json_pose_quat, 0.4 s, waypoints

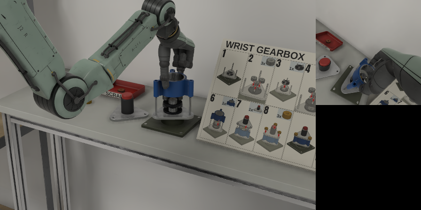R 700 24 151, 1 0 -100, 97 22 1, 48, tips 19 10 149, 20 102 150, 8 54 76, -14 52 68. Camera -399 -909 708, 68 61 -41, 67 -74 0
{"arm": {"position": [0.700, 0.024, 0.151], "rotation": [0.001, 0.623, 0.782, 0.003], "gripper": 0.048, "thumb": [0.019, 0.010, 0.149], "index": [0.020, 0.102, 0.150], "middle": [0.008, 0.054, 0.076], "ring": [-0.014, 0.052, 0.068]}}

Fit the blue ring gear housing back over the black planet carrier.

{"arm": {"position": [0.700, 0.025, 0.142], "rotation": [0.001, 0.623, 0.782, 0.002], "gripper": 0.034, "thumb": [0.021, 0.034, 0.146], "index": [0.021, 0.078, 0.147], "middle": [0.008, 0.053, 0.077], "ring": [-0.014, 0.051, 0.068]}}
